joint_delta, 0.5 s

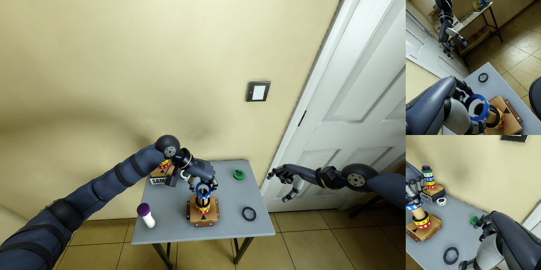R joints 36 90 -59 120 100 -26 14, 423 -288 186, -10 49 -87, 98 21 0, 51, tips 15 2 124, 15 91 126, 6 44 75, -10 41 66, -22 39 59. L joints 51 23 -58 102 75 -76 -26, 439 -25 171, -5 0 -100, 1 100 0, 35, tips 15 -12 124, 15 -81 126, 6 -45 63, -10 -43 56, -22 -41 51. Torso joints 744. Base. Camera 135 -5 685, 76 -4 -64, -6 -100 0

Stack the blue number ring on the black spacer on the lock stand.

R500500500500500500500499t500500500i500499500m500500500r500500499l500500500 L485506496498487514498485t501487499i501512499m500500500r500500500l500500500 B500500500
